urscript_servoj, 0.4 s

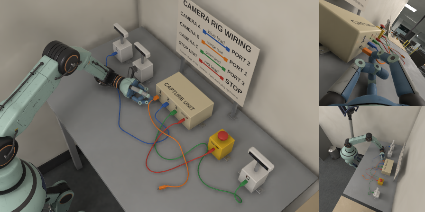R joints -22 56 83 88 -91 59, 585 -16 897, 38 -92 -3, -92 -38 -1, 12, tips 0 28 103, 6 3 145, -6 4 145. Torso joints 218. Base. Camera 54 -809 2010, 37 51 -77, 81 -59 0
servoj([-0.3774, 0.9805, 1.4516, 1.5400, -1.5863, 1.0291])
rq_move(233)
set_thumb([0.000, 0.028, 0.103])
set_index([0.006, 0.003, 0.145])
set_middle([-0.006, 0.004, 0.145])
set_torso([0.218])
set_base([0.000, 0.000, 0.0000])

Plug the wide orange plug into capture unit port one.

servoj([-0.3730, 0.9826, 1.4401, 1.5262, -1.5653, 0.9270])
rq_move(212)
set_index([-0.016, 0.002, 0.131])
set_middle([0.016, 0.001, 0.131])
set_base([0.000, 0.000, 0.0002])
